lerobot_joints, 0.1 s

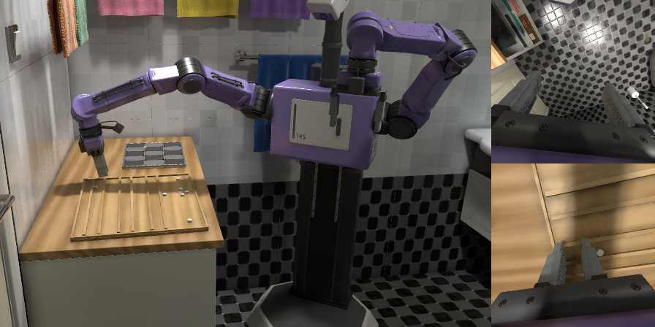R joints 120 22 -52 61 64 -94 20, 442 -622 52, -12 15 -98, 81 59 -1, 27. L joints 152 28 49 84 0 -116 77, 486 172 318, 0 0 -100, 0 100 0, 94. Torso joints 652. Base. Camera 1621 366 597, -87 -36 -33, -39 92 3
{"right_j1.pos": 119.7, "right_j2.pos": 22.4, "right_j3.pos": -52.1, "right_j4.pos": 61.0, "right_j5.pos": 64.2, "right_j6.pos": -94.4, "right_j7.pos": 20.1, "right_grip.pos": 29, "left_j1.pos": 152.2, "left_j2.pos": 27.6, "left_j3.pos": 48.6, "left_j4.pos": 83.7, "left_j5.pos": 0.4, "left_j6.pos": -116.5, "left_j7.pos": 76.7, "left_grip.pos": 100, "t1.pos": 651.9, "forward.pos": 0.0, "left.pos": 0.0, "turn_left.pos": 0.0}

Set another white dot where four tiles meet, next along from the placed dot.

{"right_j1.pos": 114.1, "right_j2.pos": 26.1, "right_j3.pos": -46.2, "right_j4.pos": 46.7, "right_j5.pos": 66.3, "right_j6.pos": -103.9, "right_j7.pos": 32.1, "right_grip.pos": 29, "left_j1.pos": 152.3, "left_j2.pos": 27.6, "left_j3.pos": 48.6, "left_j4.pos": 83.8, "left_j5.pos": 0.4, "left_j6.pos": -116.5, "left_j7.pos": 76.7, "left_grip.pos": 100, "t1.pos": 652.3, "forward.pos": -0.2, "left.pos": 0.0, "turn_left.pos": 0.0}
